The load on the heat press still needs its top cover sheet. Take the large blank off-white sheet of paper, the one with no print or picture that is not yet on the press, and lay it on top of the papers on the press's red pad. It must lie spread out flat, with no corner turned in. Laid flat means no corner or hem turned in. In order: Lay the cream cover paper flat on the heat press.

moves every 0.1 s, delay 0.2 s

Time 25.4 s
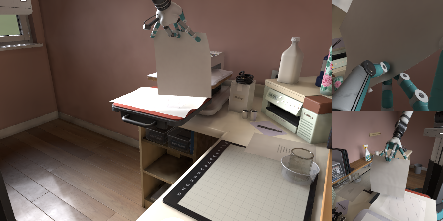C522 R511520514542571557543430556002t500492647i613463629m507507647r493507647l387463629e426398448

R495499514500501499500
R493499521501501499500
R492499527502501498500
R491500532502502498500
R490501537502502498500
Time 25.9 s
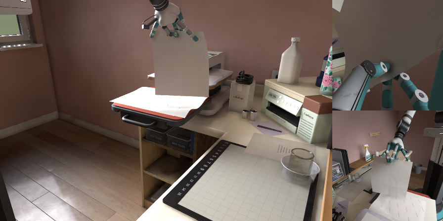C522 R509520523544569557542428555002t500492647i613463629m507507647r493507647l387463629e425399453

R489500541502502498500
R489500542502502498500
R489500540502502498500
R490502536502502499500
R492505532501502499500
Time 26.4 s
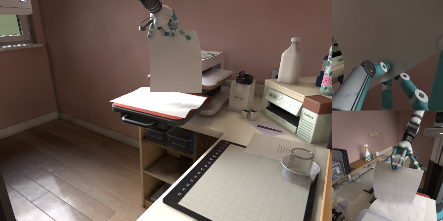C522 R505521543548566558542425551002t500492647i613463629m507507647r493507647l387463629e422403462

R493508527501502499500
R494510522501501499500
R496512516501501499500
R497511511
R497509506
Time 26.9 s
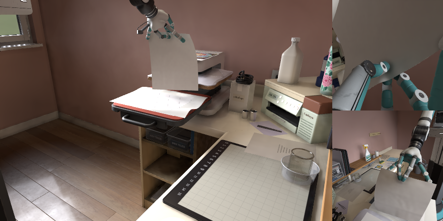C522 R502526559551565557542424549002t500492647i613463629m507507647r493507647l387463629e420411472

R494505495
R490503484500499500500
R486504474499498501500
R484506468499497501500
R482509463499497501500
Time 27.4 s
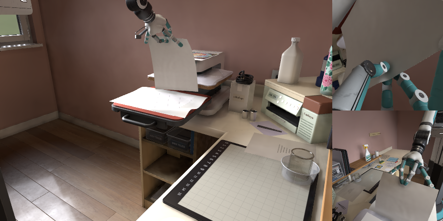C522 R498531556550565557542424550002t500492647i613463629m507507647r493507647l387463629e420412473

R480514459498497502500
R479518459498497502500
R479521460498497502500
R480524462498497501500
R482527463498497501500
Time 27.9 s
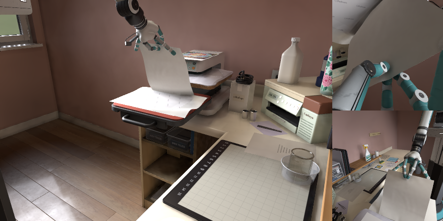C522 R487540536545568558541427554002t500492647i613463629m507507647r493507647l387463629e422407467

R483532465499497501500
R484535468499498501500
R485537472499498501500
R486539476
R489540480
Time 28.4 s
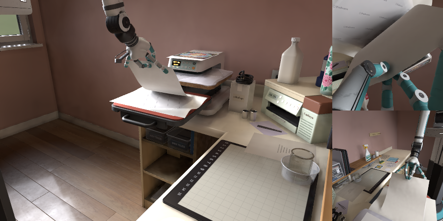C522 R478558518541570558540429558002t500492647i613463629m507507647r493507647l387463629e430415465

R492539485
R494536490
R496533494
R498528496
R499522497
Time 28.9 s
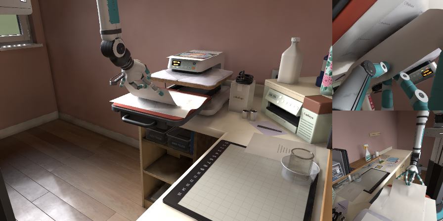C522 R474579512540571558540429558002t500492647i613463629m507507647r493507647l387463629e437433467

R499517497
R499512498
R499506499
hold
hold
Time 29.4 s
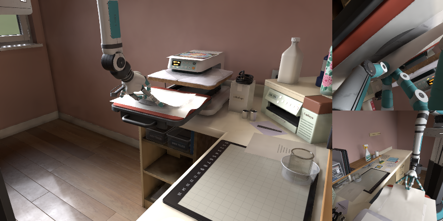C522 R474587511540571558540429558002t500492647i613463629m507507647r493507647l387463629e439441467

hold
Rt500497500m500502499r500502499
Rt500493500m502505499r498505499
Rt500490500m504508500r496508500
Rt500489500m506509500r494509500
R498499497t500489500m507510500r493510500
R497499495t500489500m507510500r493510500
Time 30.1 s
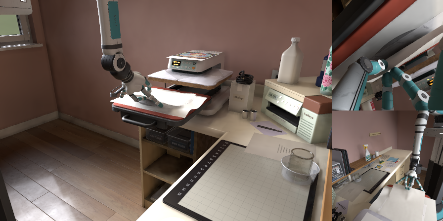C522 R474587511540571558540429558015t500484647i613463629m509513647r491512647l387463629e439442467

R495499491t500489500m507510500r493510500
R493498487t500489500m507510500r493510500
R490498483t500489500m507510500r493510500
R489496482499500501500t500489500m507510500r493510500
R489492482497500502500t500489500m507510500r493510500
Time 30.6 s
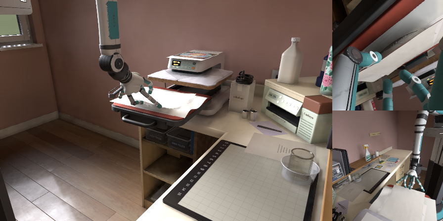C522 R472587507540571558540429558050t500467647i613463629m519527646r481527646l387463629e440441465

R490486483495500503500t500491500m506508500r494508500
R492478488494500504500
R495470492493500505500
R497466495493500505500
R498465497494500504500
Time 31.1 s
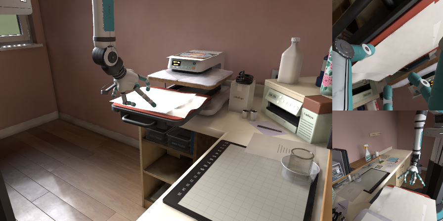C522 R467580499537577552544436563078t500453647i613463629m528538646r472538646l387463629e438428462

R499469499495500504500
R500474499496500503500
R500481499497500502500
R500487499
R499493499
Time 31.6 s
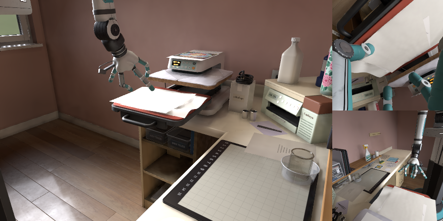C522 R467565498531584544548446569080t500452647i613463629m528539646r472539646l387463629e431411460

hold
hold
hold
hold
hold
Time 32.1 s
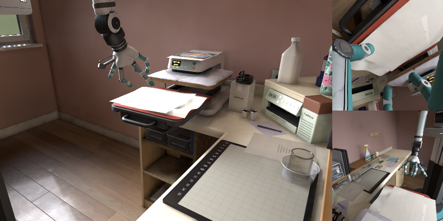C522 R467562498530585544548447570080t500452647i613463629m528539646r472539646l387463629e430409459

hold
hold
hold
hold
hold
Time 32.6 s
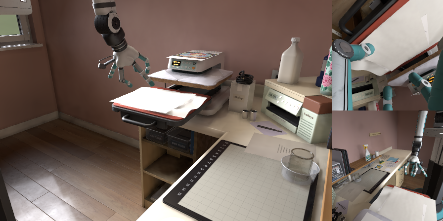C522 R467562498530585544548447570080t500452647i613463629m528539646r472539646l387463629e430410459

done
